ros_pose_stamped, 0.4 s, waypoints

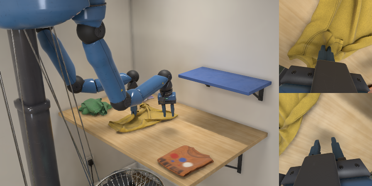R 559 -181 96, 14 0 -99, 64 -77 9, 34. L 484 29 62, -1 0 -100, 53 -85 0, 4. Base. Camera -616 -1298 815, 61 71 -34, 75 -66 -4
right_pose: {position: {x: 0.5588, y: -0.1811, z: 0.0961}, orientation: {x: 0.938, y: 0.341, z: 0.064, w: 0.023}}
right_gripper: {position: 0.0343}
left_pose: {position: {x: 0.4844, y: 0.0292, z: 0.0616}, orientation: {x: -0.961, y: -0.275, z: 0.003, w: 0.001}}
left_gripper: {position: 0.0041}
base: {forward: 0.0000, left: 0.0000, turn_left: 0.000}

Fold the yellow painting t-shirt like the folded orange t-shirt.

right_pose: {position: {x: 0.5588, y: -0.1810, z: 0.0960}, orientation: {x: 0.938, y: 0.341, z: 0.064, w: 0.023}}
left_pose: {position: {x: 0.4822, y: 0.0454, z: 0.0807}, orientation: {x: -0.979, y: -0.204, z: 0.003, w: 0.000}}
left_gripper: {position: 0.0015}
